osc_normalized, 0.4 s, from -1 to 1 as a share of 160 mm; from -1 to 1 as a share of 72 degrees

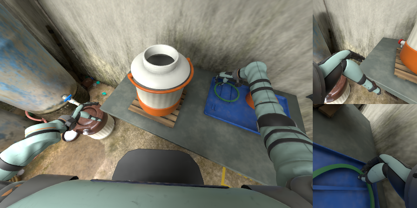R 618 -385 802, 0 0 -100, 78 62 0, 4, tips 13 31 104, 17 48 105, 3 47 105. L 348 301 879, 32 -62 -72, -88 -47 0, 81, tips 13 11 103, 18 -88 104, 3 -90 105. Base. Camera 137 3 1339, 50 3 -87, 4 -100 -1

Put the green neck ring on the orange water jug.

[-0.006, 0.068, 0.415, 0.006, -0.007, -0.021, 1.00, 0.000, 0.000, 0.000, 0.000, 0.000, 0.000, 0.000, 0.000, 0.000, 0.000, 0.000, 0.000, 0.000, 0.000, 0.000, -1.00, 0.000, 0.000, 0.000, 0.000, 0.000, 0.000, 0.000, 0.000, 0.000, 0.000, 0.000, 0.000]
